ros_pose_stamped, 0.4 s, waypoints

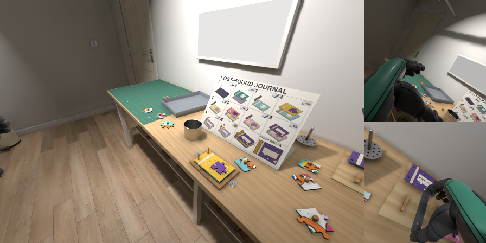R 557 -515 107, 0 0 -100, 64 -77 -1, 89, tips 14 -1 125, 21 99 124, 4 108 125, -13 101 121, -27 95 107. L 364 393 286, 69 -71 -14, -69 -60 -41, 96, tips 15 12 123, 21 -106 124, 4 -106 125, -13 -107 122, -28 -104 102. Base. Head 8 17. Camera 206 12 451, 85 13 -52, 13 -99 -3
right_pose: {position: {x: 0.5571, y: -0.5153, z: 0.1065}, orientation: {x: -0.940, y: -0.342, z: 0.002, w: 0.003}}
right_gripper: {position: 0.0891}
right_thumb: {thumb_x: 0.0143, thumb_y: -0.0007, thumb_z: 0.1245}
right_index: {index_x: 0.0213, index_y: 0.0987, index_z: 0.1245}
right_middle: {middle_x: 0.0038, middle_y: 0.1082, middle_z: 0.1253}
right_ring: {ring_x: -0.0126, ring_y: 0.1013, ring_z: 0.1207}
right_little: {little_x: -0.0266, little_y: 0.0953, little_z: 0.1068}
left_pose: {position: {x: 0.3636, y: 0.3930, z: 0.2860}, orientation: {x: 0.619, y: -0.433, z: 0.644, w: 0.119}}
left_gripper: {position: 0.0960}
left_thumb: {thumb_x: 0.0150, thumb_y: 0.0120, thumb_z: 0.1231}
left_index: {index_x: 0.0211, index_y: -0.1057, index_z: 0.1242}
left_middle: {middle_x: 0.0040, middle_y: -0.1062, middle_z: 0.1253}
left_ring: {ring_x: -0.0126, ring_y: -0.1069, ring_z: 0.1215}
left_little: {little_x: -0.0281, little_y: -0.1044, little_z: 0.1022}
base: {forward: 0.0000, left: 0.0000, turn_left: 0.000}
head: {pan: 0.135, tilt: 0.296}

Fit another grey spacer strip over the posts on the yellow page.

right_pose: {position: {x: 0.5540, y: -0.3636, z: 0.1098}, orientation: {x: -0.938, y: -0.346, z: 0.005, w: 0.008}}
right_gripper: {position: 0.0738}
right_thumb: {thumb_x: 0.0159, thumb_y: 0.0132, thumb_z: 0.1253}
right_index: {index_x: 0.0204, index_y: 0.0855, index_z: 0.1260}
right_middle: {middle_x: 0.0038, middle_y: 0.1077, middle_z: 0.1249}
right_ring: {ring_x: -0.0126, ring_y: 0.1015, ring_z: 0.1207}
right_little: {little_x: -0.0262, little_y: 0.0946, little_z: 0.1068}
left_pose: {position: {x: 0.3635, y: 0.3931, z: 0.2860}, orientation: {x: 0.619, y: -0.433, z: 0.644, w: 0.119}}
base: {forward: 0.0001, left: 0.0000, turn_left: 0.000}
